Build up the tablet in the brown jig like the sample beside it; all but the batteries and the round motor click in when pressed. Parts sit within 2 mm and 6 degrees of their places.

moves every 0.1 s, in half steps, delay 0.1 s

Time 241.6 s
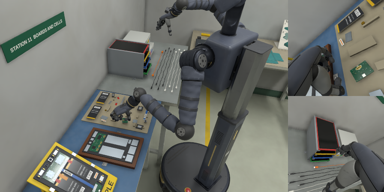C537 R534629603500600500432500574096t515488623i521606624m504606625r487607622l472604602e618592630 L474724487499599485600502503026t516482606i516424608m506457574r490460566l479461560e555687435

L526534550494490508500
L514524526497496503500
hold
hold
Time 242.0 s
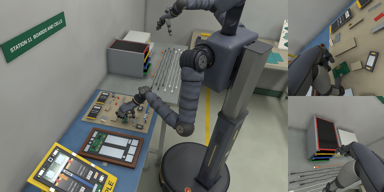C537 R535629603500600500432500574096t515488623i521606624m504606625r487607622l472604602e618592630 L478730496495598480599507509026t516482606i516424608m506457574r490460566l479461560e557692445

hold
hold
hold
L500500498
hold
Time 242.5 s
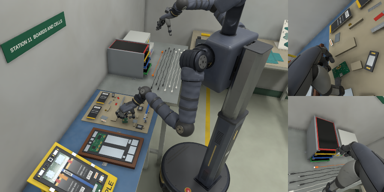C537 R535629603500600500432500574096t515488623i521606624m504606625r487607622l472604602e618592630 L478730496495598480599506509026t516482606i516424608m506457574r490460566l479461560e557692445

L500500498
hold
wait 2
L498508500502500500500
L498516500504502501500
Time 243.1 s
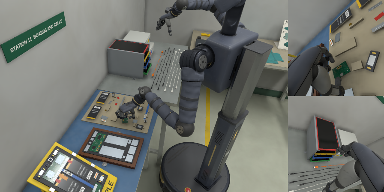C537 R535629603500600500432500574096t515488623i521606624m504606625r487607622l472604602e618592630 L478730495495598481599506508026t516482606i516424608m506457574r490460566l479461560e557692445

L500522500
L500520502
L500512502
hold
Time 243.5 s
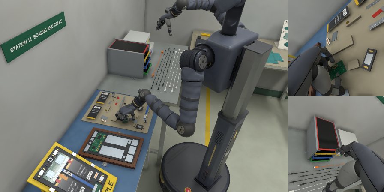C537 R535629603500600500432500574096t515488623i521606624m504606625r487607622l472604602e618592630 L478734496495598482599507508026t516482606i516424608m506457574r490460566l479461560e558692445

hold
Lt500497500i500505499
Lt501496500
Li501505500
Lt501497500i501505500
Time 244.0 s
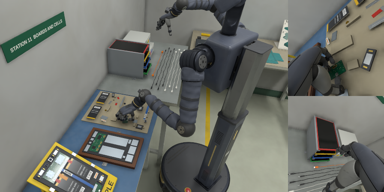C537 R535629603500600500432500574096t515488623i521606624m504606625r487607622l472604602e618592630 L478734496495598482599507508022t516480606i517428607m506457574r490460566l479461560e559692445

Li500505500
Li500505500
Li499500500
Li500502499m500500499r500500499l500500499
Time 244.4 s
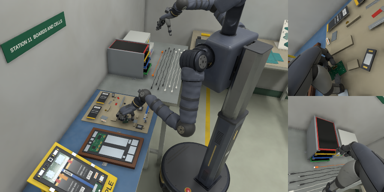C537 R535629603500600500432500574096t515488623i521606624m504606625r487607622l472604602e618592630 L478734496495598482599507508018t517477606i517433608m506457574r490460566l479461560e559692445

Lt500496499i501504498m500500497r500500497l500500497
Lt500496499i501505498l501500497
Lt500494499i501506498m500500497r500500497
Lt500495498i501507498m500500497r500500497l501499498
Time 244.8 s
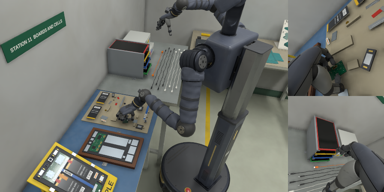C537 R535629603500600500432500574096t515488623i521606624m504606625r487607622l472604602e618592630 L478734496495598482599507508017t517477607i517432608m506457572r490460564l479461557e559692445

Lm500500497l501500498
Lm500500497r500500497l500500498
Lm500500497r500500497l500500498
hold
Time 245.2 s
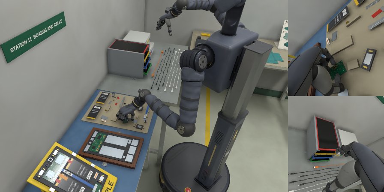C537 R535629603500600500432500574096t515488623i521606624m504606625r487607622l472604602e618592630 L478734496495598482599507508017t517476607i517432608m506457568r490460560l479460554e559692445

L500494498m500500497r500499497l500499498
L500486498
L500478500
L502472498m500499498r500499499l500499499
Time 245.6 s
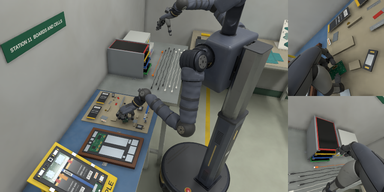C537 R534629603500600500432500574096t515488623i521606624m504606625r487607622l472604602e618592630 L478732495495598482599507508017t517476607i517432608m506457565r490459557l479459552e558692445

L505466476502504500500
L513466450504508499500
L519478422506512499500m500499499r499499499
L523492402508516498500e550426396
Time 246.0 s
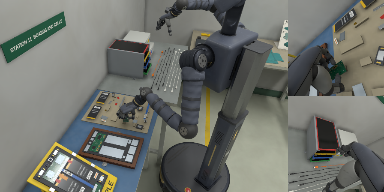C537 R534629603500600500432500574096t515488623i521606624m504606625r487607622l472604602e618592630 L480725489494599484600506504017t518476607i517432608m506456563r490458557l478458551e560689439

L525498394510516498500e556408393
L525500394510516498500e556400405
L526500396510516498500e556396420
L526500396510518498500e561408445
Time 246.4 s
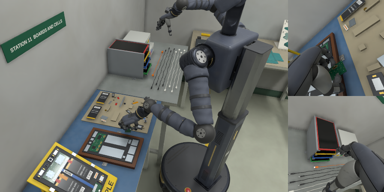C537 R535629603500600500432500573096t515488623i521606624m504606625r487607622l472604602e618592630 L485725466495600492600505492018t518476607i517432608m506455562r490458556l478458551e571671417

L526500396508518498500e561420463
L526502398508516498500e552430476
L520514416508512498500e537458492
L513526440506508499500e523488503
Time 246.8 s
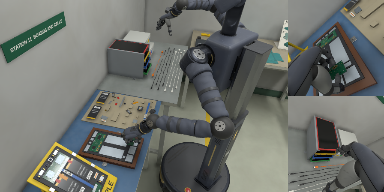C537 R535629603500600500432500574096t515488623i521606624m504606625r487607622l472604602e618592630 L490725447496600498598504481018t518476607i517432608m506455562r490458556l478458551e583652408

L507520470e512502506
L502508491e505504503
Le500504502
L500500502
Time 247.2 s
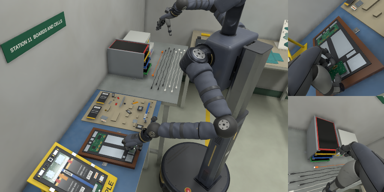C537 R534629603500600500432500574096t515488623i521606624m504606625r487607622l472604602e618592630 L491729438496600501597504477018t518476607i517432608m506455562r490458556l478458551e586651408

hold
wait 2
L500500502
hold
L502500502
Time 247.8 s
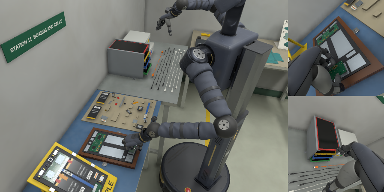C537 R535629603500600500432500574096t515488623i521606624m504606625r487607622l472604602e618592630 L491729438496600500597504477018t518476607i517432608m506455562r490458556l478458551e586651408

hold
hold
L500508500502506498500e491498496
L500516498503510495500e484498493
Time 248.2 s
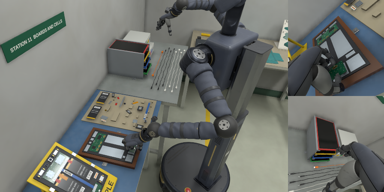C537 R535629603500600500432500574096t515488623i521606624m504606625r487607622l472604602e618592630 L492729439496600501597504477018t518476607i517432608m506455562r490458556l478458551e587651408

L500516498e492506500
L500510500e501512506
Le503508505
L500500500
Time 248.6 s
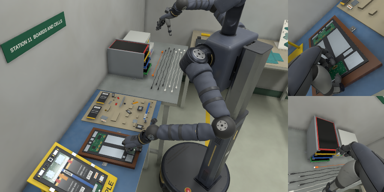C537 R534629603500600500432500573096t515488623i521606624m504606625r487607622l472604602e618592630 L492732439499600502596502473018t518476607i517432608m506455562r490458556l478458551e585652408

hold
Lt498496498r500499499
L500500500t499497499i501506498r500499500
Lt500499499i501502499r500500499
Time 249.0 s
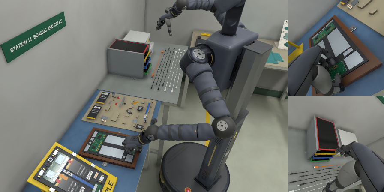C537 R535629603500600500432500574096t515488623i521606624m504606625r487607622l472604602e618592630 L492732439499600502596502473018t517476607i517432608m506455562r490457556l478458551e585652409

Lt501501500i500499500r500501500
Lt500503500i499498500
Lt500504500i499496500
Lt499504500i499494500m500501504r500502502l501502502
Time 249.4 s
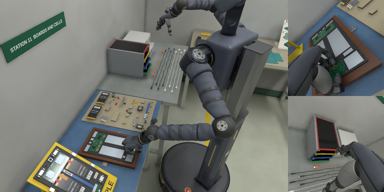C537 R535629603500600500432500574096t515488623i521606624m504606625r487607622l472604602e618592630 L492732439499600502596502473019t517477607i517431608m506455562r490458556l478458551e585652409

Lm500502507r500501506l501503503
Li500498499m500501508r500501505l500502505
Lm500500506
Lm500500505r500500502l501500503
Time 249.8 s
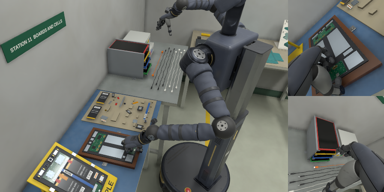C537 R535629603500600500432500574096t515488623i521606624m504606625r487607622l472604602e618592630 L492732439499600502596502473025t517481607i516426608m506457570r490460561l478461555e585652409

Lr500500502l501500502
Lr500500502
Lr500500502l500500502
L500498500500500498500t499504501i499495501r500500502
L504490499497500495500t499510509i499488512r500500502e502500502
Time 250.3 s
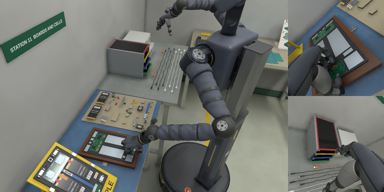C537 R535629603500600500432500574096t515488623i521606624m504606625r487607622l472604602e618592630 L492732439499600502596502473025t516481607i516426608m506457574r490460564l479461558e585652409

L508480498496500493500t499511512i499489512e507500503
L516476496496500491500t499508510e513500505
L521478493497500488500i500495504e516504509
L523482493497500488500i500499501e521508512
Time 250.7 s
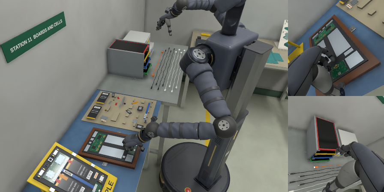C537 R535629603500600500432500573096t515488623i521606624m504606625r487607622l472604602e618592630 L494728438504600499596496473042t515492618i515414619m506457574r490460566l479461559e587652409

L527486492495500489500e522508514
L527492494495500489500e517506513
L525498494498500490500e512504509
L514504497499500494500e505506505
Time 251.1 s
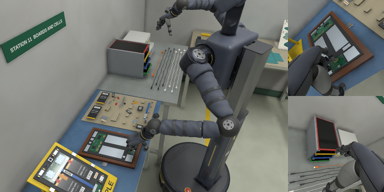C537 R535629603500600500432500574096t515488623i521606624m504606625r487607622l472604602e618591630 L500725436512599497596488474043t515493620i515413620m506457574r490460566l479461559e591654412

L505510497e501506504
L500520500
L500528500
L502534500500500498500
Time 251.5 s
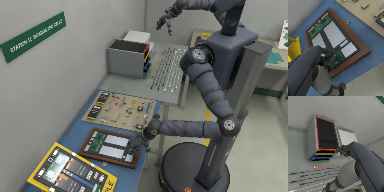C537 R535629603500600500432500574096t515488623i521606624m504606625r487607622l472604602e618592630 L501727436514599496595485474042t515493619i515414620m506457574r490460566l479461559e592655413

L506540499
L508538498i500495502
Li501493503
L509534496i501492504
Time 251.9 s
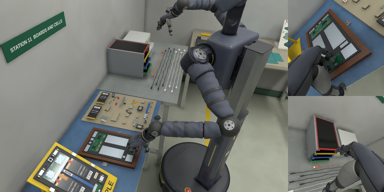C537 R536629603500600500432500574096t515488623i521606624m504606625r487607622l472604602e618592630 L500729436510599496596489473041t515493619i514418617m506457574r490460566l479461559e592657414

Li502491505
L509530496t500498497i501497498
L509512496t501490488i501501493
L507492496t501490488
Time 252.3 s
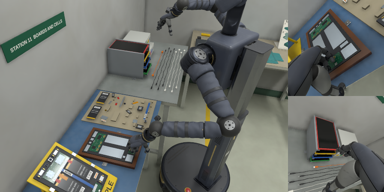C537 R535629603500600500432500574096t515488623i521606624m504606625r487607622l472604602e618592630 L501729436510599497596489473040t515491618i514416616m506457574r490460566l479461559e593657414

L502474498t500497493i501506494e496490493
L501468506t501498497i501505496e501502504
L502470526500500500500t500499499i500502499e508522519
L499474549500500502500t500496499i500503500m500500498r500500498l500499499e507530523
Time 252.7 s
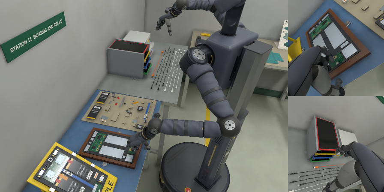C537 R535629603500600500432500574096t515488623i521606624m504606625r487607622l472604602e618592630 L502724437514599496595485474029t516484607i516423608m506457574r490460566l479461559e593656414

L498486574500500502500t500499499i500502499m500500501r500500501l501500500
L498496593501498504500t501497499i501504498m500500499r500500499
L500500600501498506500t500501500i500500499m500500501r500500501l500500501e493548534
L501498602501498506500t500501500e488550538
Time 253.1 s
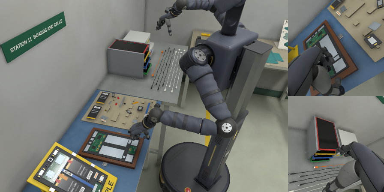C537 R534629603500600500432500574096t515488623i521606624m504606625r487607622l472604602e618592630 L501722454512599497596488474024t516481606i516426607m506457573r490460565l479461559e594664420

L501498602501498504500e485554544
L499500603501498504500e472542529
L499502603501500506500e454528506
L499502603503500505500e440526499
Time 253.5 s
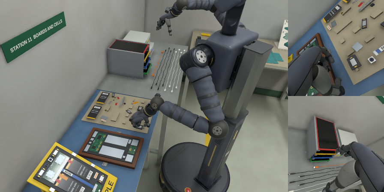C537 R535629603500600500432500574096t515488623i521606624m504606625r487607622l472604602e618591630 L501721473508600497597491476026t516482606i516424607m506457574r490460566l478461560e590675428

L501500602503498505500e440534514
L500500600501498506500e436540527
L500500600501498506500e448548549
L501502602e450550561
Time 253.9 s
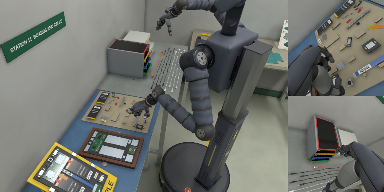C537 R535629603500600500432500574096t515488623i521606624m504606625r487607622l472604602e618592630 L501722498503600499597496477026t516482606i516424607m506457574r490460566l478461560e577682431

L501514602501498504500e453544564
L500526598501498506500e452536558
L500534580e458524542
L501536557503500503500e477516532
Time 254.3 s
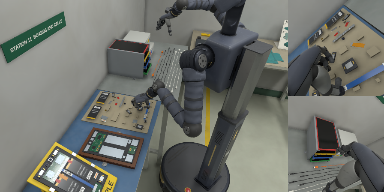C537 R535629603500600500432500574096t515488623i521606624m504606625r487607622l472604602e618592630 L501725520500600499598500478026t516482606i516424607m506457574r490460566l478461560e567691444

L501522531e494508520
hold
L500500500
hold
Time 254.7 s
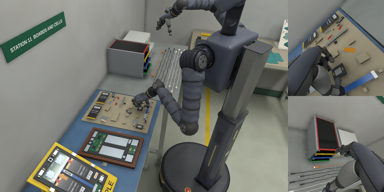C537 R535629603500600500432500574096t515488623i521606624m504606625r487607622l472604602e618592630 L501729525499600500598501478026t516482606i516424607m506457574r490460566l478461560e564694449

L500502498
L499508496
L499516494
L499520496
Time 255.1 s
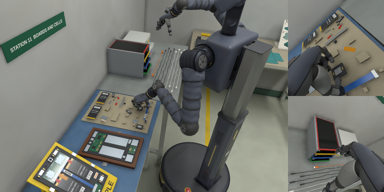C537 R535629603500600500432500574096t515488623i521606624m504606625r487607622l472604602e618592630 L501731525499600501598501478026t516482606i516424607m506457574r490460566l478461560e564694449

L500518498
L500512500
hold
hold
